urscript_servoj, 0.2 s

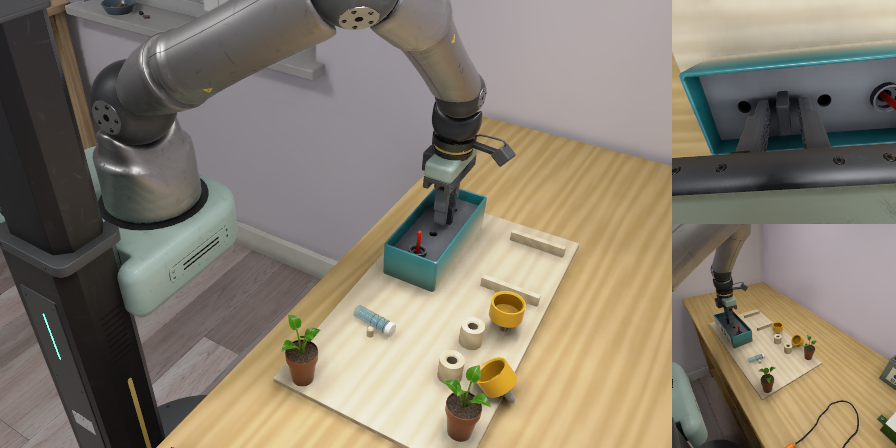R joints 87 54 52 112 -61 47 -89, 365 -347 72, 0 0 -100, -100 -1 0, 27. Torso joints 533. Camera -506 -671 722, 68 43 -60, 53 -85 0
servoj([1.5141, 0.9483, 0.9139, 1.9528, -1.0634, 0.8285, -1.5588])
rq_move(191)
set_torso([0.533])

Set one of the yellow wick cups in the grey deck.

servoj([1.5183, 0.9411, 0.9205, 1.9541, -1.0553, 0.8333, -1.5637])
